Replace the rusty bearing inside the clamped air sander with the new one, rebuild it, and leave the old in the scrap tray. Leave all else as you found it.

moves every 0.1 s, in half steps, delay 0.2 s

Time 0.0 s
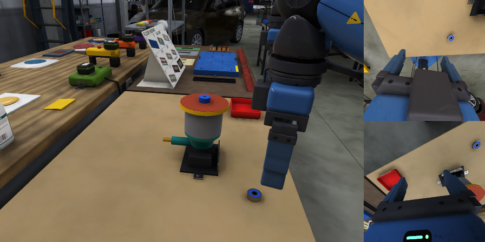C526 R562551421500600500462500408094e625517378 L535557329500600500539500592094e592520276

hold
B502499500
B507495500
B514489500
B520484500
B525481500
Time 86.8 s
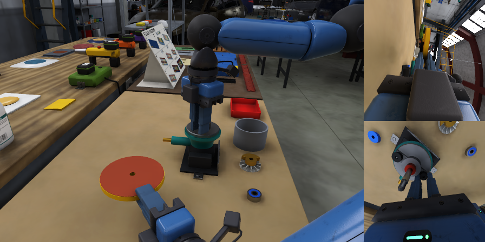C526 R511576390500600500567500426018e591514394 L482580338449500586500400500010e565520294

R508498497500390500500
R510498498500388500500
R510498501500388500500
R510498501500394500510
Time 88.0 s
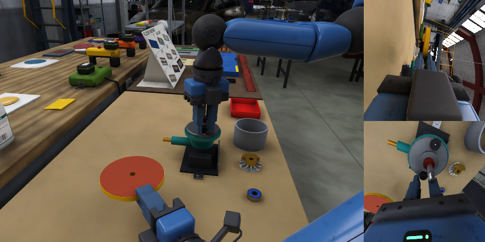C526 R514576389500600500596500528024e594515394 L482580338449500586500400500010e565520294

R495498503500600500500
R497500503500594500476
R497500503500566500500
R499500502500536500500
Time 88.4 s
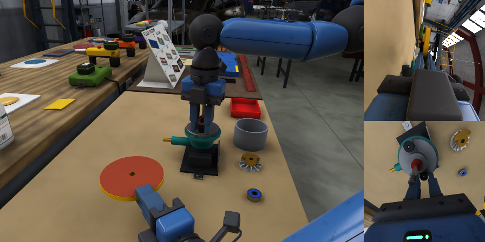C526 R512576390500600500589500454024e592515394 L482580338449500586500400500010e565520294

R502498501500508500500
R503498500500482500500
R504498498500452500500
R504496498500426500500
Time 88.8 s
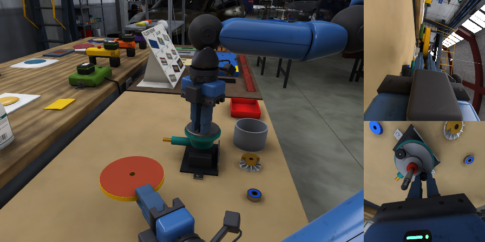C526 R512576390500600500578500437016e592515394 L482580338449500586500400500010e565520294

R506496500500416500500
R507498498500414500500
R506498500500414500500
R504496501500420500500
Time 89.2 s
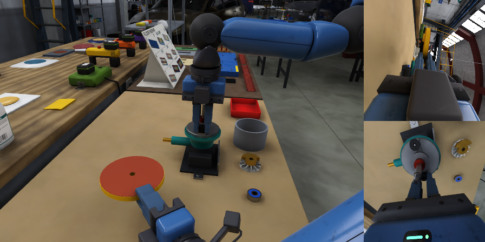C526 R513576390500600500599500488016e592515394 L482580338449500586500400500010e565520294

R504498501500442500500
R503500500502468501500
R500498500502486501500
R500498500
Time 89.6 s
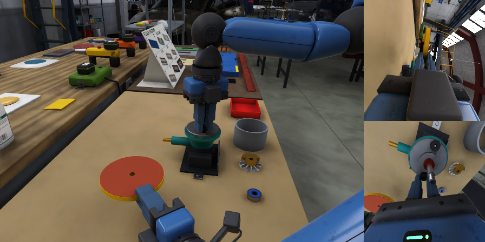C526 R514575390500600500593500538016e593515394 L482580338449500586500400500010e565520294

hold
hold
R500480500
R507462498
R533462483
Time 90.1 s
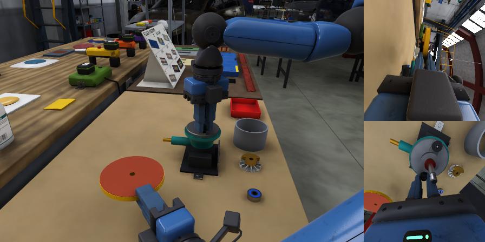C526 R514575390500600500591500541016e594515394 L482580338449500586500400500010e565520294

R561474465498504499500
R578500458498516499500
R579524457500532500500
R573544460500548500500
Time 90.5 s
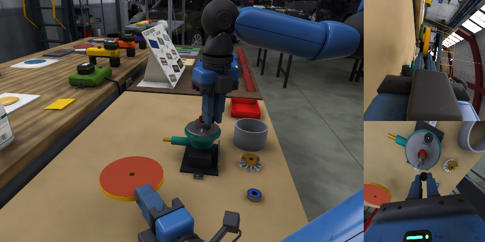C526 R520568386500600500592500540016e600518393 L482580338449500586500400500010e565520294

R565556464498556499500
R554564470498556499500 L500500500
R544570477500548500500
R530576483500528500500
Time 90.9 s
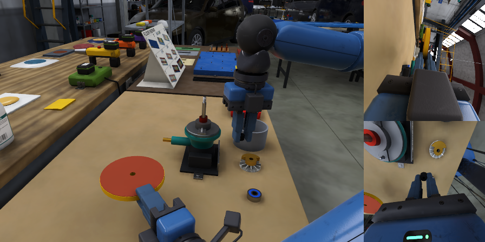C526 R537577377500600500600500508016e615521393 L483580338449500586500400500010e565520294

R519580490
R510568495
R504552498
R500534500
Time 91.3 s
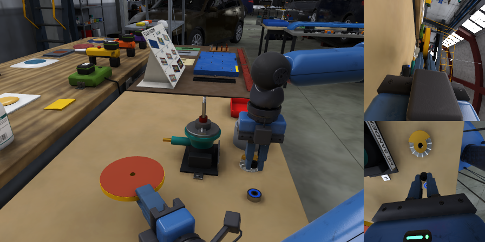C526 R544594373500600500599500485016e620522393 L483580338449500586500400500010e565520294

R500522500
R500510500
R500502500500500500510
R500498500500500500507
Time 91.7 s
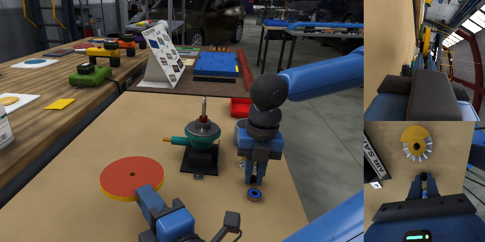C526 R544603373500600500599500485016e619522393 L482580338449500586500400500010e565520294

hold
R500498500
hold
hold
